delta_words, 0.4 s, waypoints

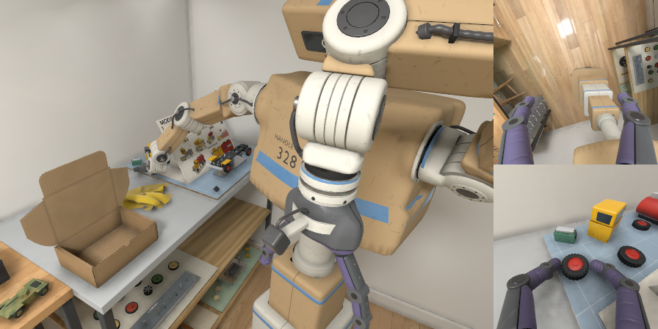R -454 667 1227, -48 46 75, 85 0 53, 46, tips 0 -32 146, 0 31 147. L 89 313 263, 0 100 0, -69 0 72, 126, tips 0 75 146, 0 -74 147. Base. Camera 690, 1 46 89, 100 -3 0

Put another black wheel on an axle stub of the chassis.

R close 22t500512498i500483496 L right 0 tipaway 0 B500500500
